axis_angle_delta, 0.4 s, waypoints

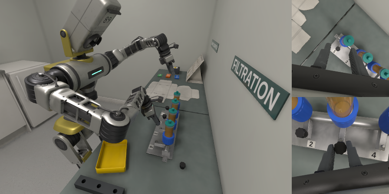R 405 89 106, 46 18 -87, 38 -93 0, 26. L 427 335 329, 36 21 -91, 50 -86 0, 41. Base. Camera 534 -532 594, -27 84 -46, 95 31 1

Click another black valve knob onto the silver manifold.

right position: 0.8 0.3 -0.8; rotation: 0.01 -0.34 -0.94 1.4; gripper: 1.2
left position: 0.0 0.0 0.0
base: 0.0 0.0 0.0
